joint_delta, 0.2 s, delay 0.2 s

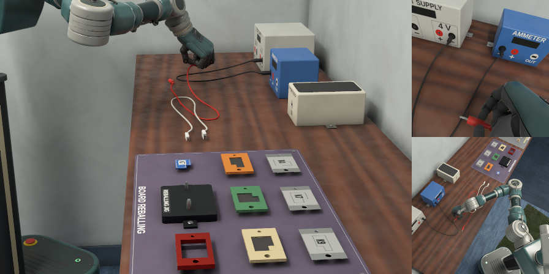R joints 106 127 -112 129 -122 63 -99, 311 -470 56, 24 35 -91, 45 -87 -21, 1, tips 18 35 106, 18 57 108, 7 44 65, -10 42 58, -22 41 52. Torso joints 677. Base. Camera -1244 -1471 536, 79 49 -35, 53 -85 0

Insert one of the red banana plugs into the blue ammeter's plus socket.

R522425550401587684683499t501505498i501495497m500501499r500501498l500500499 T501 B500500500
